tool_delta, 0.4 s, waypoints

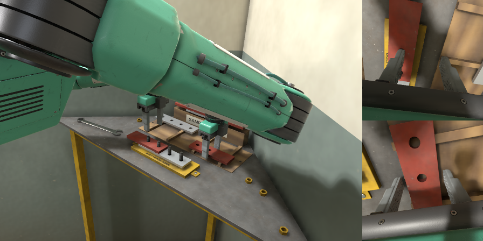R 128 525 825, -1 100 -1, 63 1 78, 64. L -79 467 893, 0 100 0, 63 0 78, 56. Base. Camera 1403, 2 45 89, 100 -4 0

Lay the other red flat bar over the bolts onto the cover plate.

R500500500500500499476 L517599508500501501500 B500500500
